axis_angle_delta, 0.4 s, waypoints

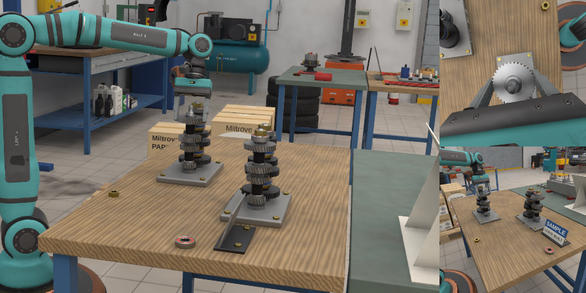R 510 214 196, 3 -34 -94, -100 -9 0, 79. Base. Camera 983 -1557 536, -20 95 -23, 97 22 5

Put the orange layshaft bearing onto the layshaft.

position: 0.0 0.0 -0.3; rotation: -0.68 0.73 0.00 0.1; gripper: 9.7
base: 0.0 0.0 0.0
